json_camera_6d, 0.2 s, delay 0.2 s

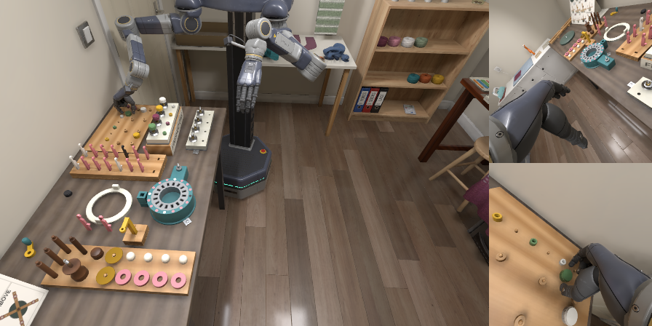R -567 -250 1266, 0 70 72, -100 -3 3, 25, tips 15 19 124, 15 75 125, 6 43 75, -10 40 66, -22 39 60. L 1 -230 959, -1 69 72, 27 -69 67, 96, tips 15 12 123, 21 -106 124, 4 -106 125, -13 -107 122, -28 -104 102. Base. Camera 1629, 1 -69 -72
{"right": {"position": [-0.567, -0.250, 1.266], "rotation": [-0.042, 0.718, -0.694, -0.999, -0.032, 0.028], "gripper": 0.025, "thumb": [0.015, 0.019, 0.124], "index": [0.015, 0.075, 0.125], "middle": [0.006, 0.043, 0.075], "ring": [-0.010, 0.040, 0.066], "little": [-0.022, 0.039, 0.060]}, "left": {"position": [0.001, -0.230, 0.959], "rotation": [-0.963, -0.200, 0.180, 0.269, -0.694, 0.668], "gripper": 0.096, "thumb": [0.015, 0.012, 0.123], "index": [0.021, -0.106, 0.124], "middle": [0.004, -0.106, 0.125], "ring": [-0.013, -0.107, 0.122], "little": [-0.028, -0.104, 0.102]}, "base": [0.000, 0.000, 0.000]}

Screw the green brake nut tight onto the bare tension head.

{"right": {"position": [-0.567, -0.245, 1.271], "rotation": [-0.042, 0.718, -0.695, -0.999, -0.032, 0.027], "gripper": 0.024, "thumb": [0.015, 0.021, 0.124], "index": [0.015, 0.073, 0.125], "middle": [0.006, 0.043, 0.075], "ring": [-0.010, 0.040, 0.066], "little": [-0.021, 0.039, 0.059]}, "left": {"position": [0.001, -0.230, 0.959], "rotation": [-0.963, -0.200, 0.179, 0.269, -0.694, 0.668], "gripper": 0.096, "thumb": [0.015, 0.012, 0.123], "index": [0.021, -0.106, 0.124], "middle": [0.004, -0.106, 0.125], "ring": [-0.013, -0.107, 0.122], "little": [-0.028, -0.104, 0.102]}, "base": [0.000, 0.000, 0.000]}
